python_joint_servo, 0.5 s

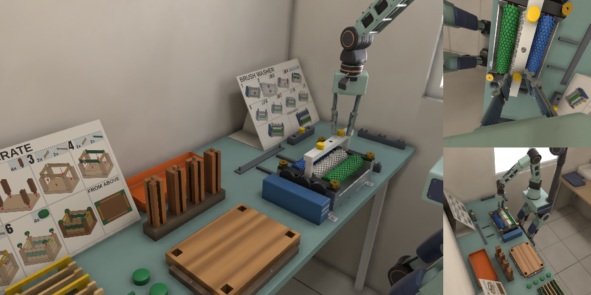R joints -40 18 -47 126 20 43 42, 398 -8 181, 0 0 -100, 88 47 0, 34. Torso joints 385. Base. Camera -48 1045 654, 60 -66 -45, -74 -68 0
arm.servo_j([-0.707, 0.315, -0.821, 2.203, 0.344, 0.752, 0.734])
arm.gripper.move(0.034)
torso.move(0.385)
base.move(0.000, 0.000, 0.000)

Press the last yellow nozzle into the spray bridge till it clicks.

arm.servo_j([-0.742, 0.248, -0.868, 2.136, 0.255, 0.861, 0.804])
arm.gripper.move(0.042)
